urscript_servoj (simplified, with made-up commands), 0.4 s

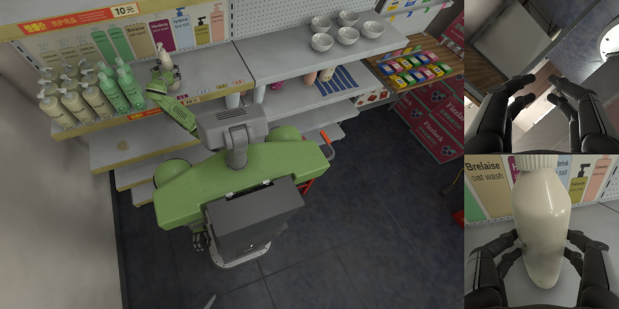R joints -47 44 54 36 -23 -106 165, 664 116 1131, 88 -28 -38, -30 -95 0, 62, tips 19 -42 147, 18 36 147, -18 41 147, -18 -43 147. L joints 1 -18 9 43 111 147 -109, -67 235 452, -97 14 -19, 4 -71 -71, 20, tips 18 18 146, 18 -18 147, -18 -18 147, -18 18 147. Torso joints 520. Base. Camera -239 112 1863, 45 -16 -88, -34 -94 0
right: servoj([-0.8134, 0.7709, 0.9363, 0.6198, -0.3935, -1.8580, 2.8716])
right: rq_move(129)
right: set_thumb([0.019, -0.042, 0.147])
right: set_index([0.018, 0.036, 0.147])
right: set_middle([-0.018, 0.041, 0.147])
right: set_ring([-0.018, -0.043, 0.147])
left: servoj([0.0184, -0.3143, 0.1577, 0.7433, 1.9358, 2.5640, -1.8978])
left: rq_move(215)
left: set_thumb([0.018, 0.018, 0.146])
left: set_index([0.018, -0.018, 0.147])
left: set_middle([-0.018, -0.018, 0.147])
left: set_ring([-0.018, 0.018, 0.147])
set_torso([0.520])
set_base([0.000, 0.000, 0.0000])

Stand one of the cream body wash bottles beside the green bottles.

right: servoj([-0.8143, 0.7720, 0.9354, 0.6190, -0.3942, -1.8581, 2.8723])
right: rq_move(168)
right: set_thumb([0.019, -0.013, 0.140])
right: set_index([0.018, -0.006, 0.131])
right: set_middle([-0.018, -0.002, 0.133])
right: set_ring([-0.018, -0.001, 0.135])
left: servoj([0.0193, -0.3142, 0.1575, 0.7434, 1.9355, 2.5632, -1.8978])
left: rq_move(216)
left: set_index([0.018, -0.017, 0.146])
left: set_ring([-0.018, 0.018, 0.146])
set_base([0.000, 0.000, 0.0001])
